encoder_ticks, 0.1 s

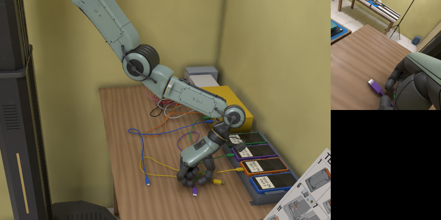R joints 31 34 42 -23 -104 151, 455 -343 8, 2 -11 -99, -100 0 -2, 4, tips 22 40 129, 24 74 131, 8 52 89, -13 49 80. Torso joints 761. Base. Camera 127 -1262 830, 20 85 -49, 98 -20 5
2402,2430,2524,1786,865,3769,4,22,40,129,24,74,131,8,52,89,-13,49,80,761,0,0,2048

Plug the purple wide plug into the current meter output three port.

2404,2445,2480,1790,893,3784,4,22,40,129,24,74,131,8,52,90,-13,49,80,761,0,0,2048
